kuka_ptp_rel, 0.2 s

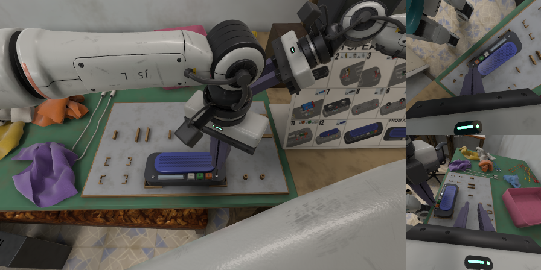R joints 72 83 -76 115 -57 48 -52, 454 -221 186, 31 71 -63, 93 -38 3, 26. L joints 95 -10 -93 90 -86 86 -132, 321 -132 122, 0 0 -100, 78 63 0, 2. Torso joints 373. Base. Head -21 54. Camera 138 -26 512, 55 -21 -81, -35 -94 0

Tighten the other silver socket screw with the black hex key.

R: PTP_REL {A1 -0.19, A2 -0.04, A3 -0.13, A4 -0.05, A5 -0.02, A6 -0.22, A7 -0.21}
L: PTP_REL {A1 0.72, A2 0.06, A3 -0.96, A4 0.11, A5 0.69, A6 -1.01, A7 23.41}
L: GRIP(0.0)
SET_torso({t1 1.8})
